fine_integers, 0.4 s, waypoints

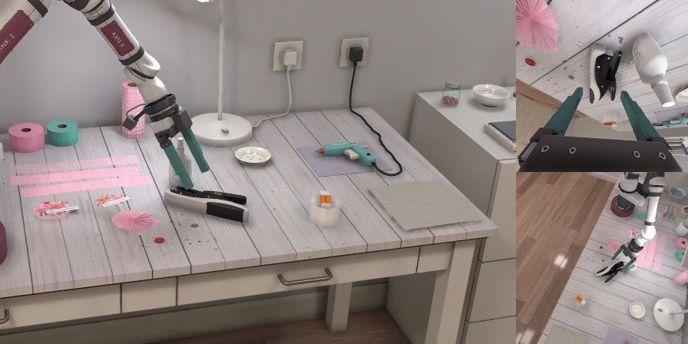R 411 251 71, 48 -16 -87, 31 95 0, 72. Camera 544 -1331 889, 0 89 -45, 100 3 5
41130,25057,7066,4051,25897,-1131,7249

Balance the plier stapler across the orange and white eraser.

42005,24824,1826,3927,25938,-1100,7249
